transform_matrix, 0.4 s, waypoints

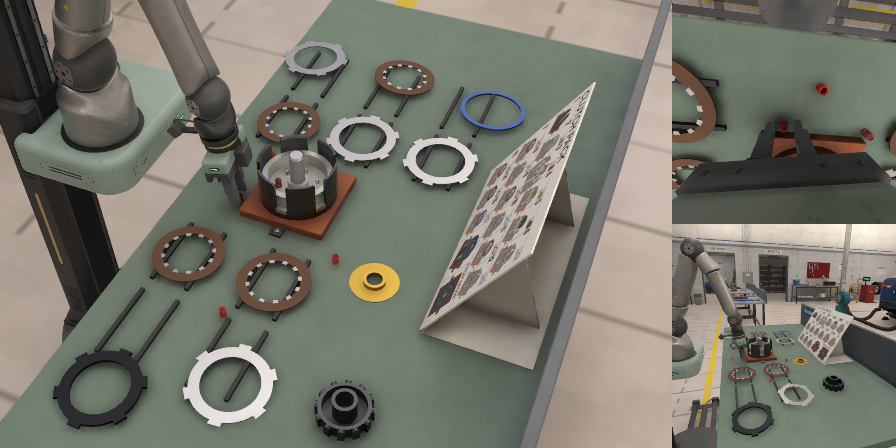R 365 -47 25, 13 2 -99, -18 98 0, 27. Base. Camera 1011 -1057 1178, -28 63 -73, 92 39 -1
matrix: -0.975 -0.176 0.133 0.365 -0.175 0.984 0.024 -0.047 -0.135 0.000 -0.991 0.025; gripper: 0.027
base: 0.000 0.000 0.000

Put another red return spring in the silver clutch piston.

matrix: -0.977 -0.168 0.133 0.365 -0.166 0.986 0.023 -0.047 -0.135 0.000 -0.991 0.025; gripper: 0.007
